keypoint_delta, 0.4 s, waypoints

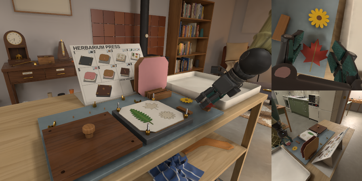R 312 265 621, -34 81 49, 82 0 58, 67. Base. Camera 1140, 0 34 94, 100 -1 0

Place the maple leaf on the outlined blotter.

R469447495504501503497500498 B500500500
